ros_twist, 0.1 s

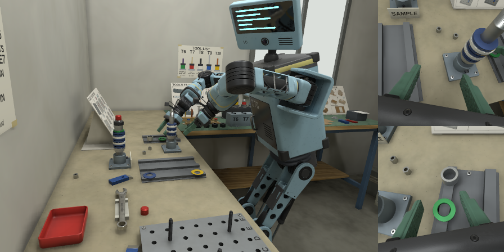R 591 -156 62, 62 35 -70, 49 -87 0, 61. L 477 62 132, 69 -17 -70, -24 -97 0, 67. Base. Camera 619 1209 463, -13 -96 -26, -99 12 4

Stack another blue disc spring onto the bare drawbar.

right_twist: {linear: {x: 0.000, y: 0.000, z: 0.000}, angular: {x: 0.00, y: 0.00, z: 0.00}}
right_gripper: {position: 0.061}
left_twist: {linear: {x: -0.037, y: 0.205, z: -0.070}, angular: {x: 0.00, y: 0.00, z: 0.00}}
left_gripper: {position: 0.067}
cmd_vel: {linear: {x: 0.000, y: 0.000}, angular: {z: 0.00}}
